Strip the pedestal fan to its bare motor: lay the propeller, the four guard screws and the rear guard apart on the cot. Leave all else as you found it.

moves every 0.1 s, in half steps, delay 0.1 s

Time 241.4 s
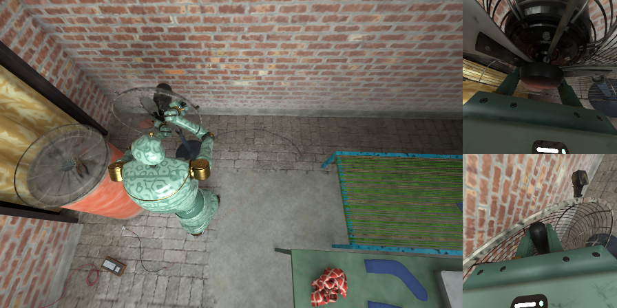C566 R404795478517548586551570450026e449813414 L340836472446538576559581502072e308831396

R500496497
R501496496
hold
R500500497
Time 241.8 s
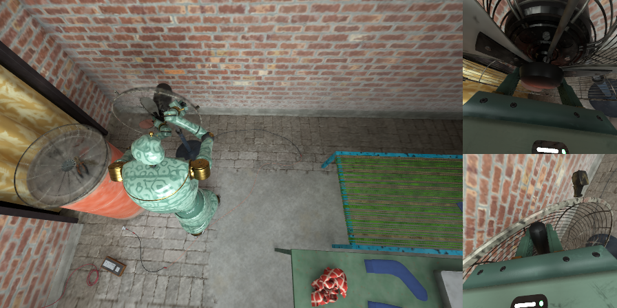C566 R403795478517548586552570450026e448813414 L340836472446538576559581502072e308831396

R497500498
hold
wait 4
R497500498506496499500
R496498499513490499500
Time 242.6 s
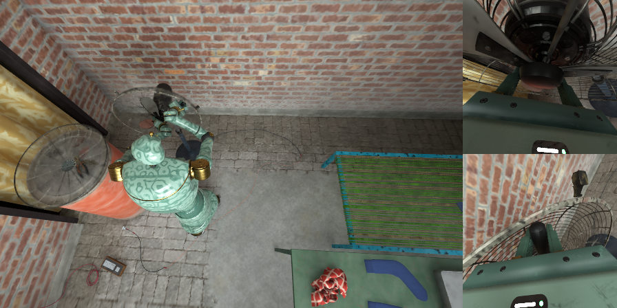C566 R403794478517548586552570451026e448813414 L340836472446538576559581502072e308831396

R494498501516488499500
R494498501514490501500
R496500499508494499500
hold
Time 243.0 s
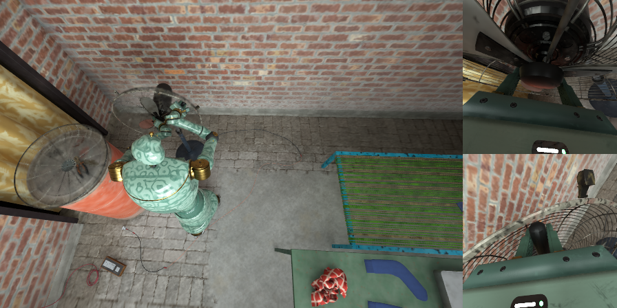C566 R403794478511539591555574462026e456812414 L340836472446538576559581502072e308831396

hold
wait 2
L503496500500502500516
hold
L500500497500500500500
